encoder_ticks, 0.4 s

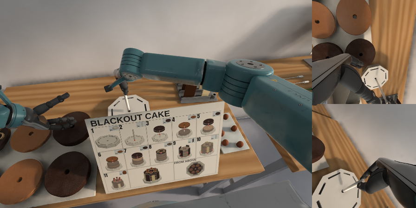R joints 73 8 -84 76 41 -64 54, 552 39 1023, 1 0 -100, 94 34 0, 1, tips 15 36 124, 16 57 125, 6 45 63. L joints 46 68 -60 112 82 -47 160, 471 232 1050, 55 -79 -27, 16 -22 96, 96, tips 15 12 123, 21 -106 124, 4 -106 125. Torso joints 436. Base. Head -10 52. Camera 106 -13 1485, 61 -11 -79, -18 -98 0
2878,2142,1095,2908,2513,1322,2661,1,15,36,124,16,57,125,6,45,63,2573,2822,1367,3318,2982,1508,3868,96,15,12,123,21,-106,124,4,-106,125,436,0,0,2048,1933,2640

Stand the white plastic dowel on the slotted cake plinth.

2866,2141,1091,2900,2503,1333,2662,0,16,47,120,18,46,122,6,45,63,2573,2822,1367,3318,2982,1508,3868,96,15,12,123,21,-106,124,4,-106,125,435,0,0,2048,1933,2640
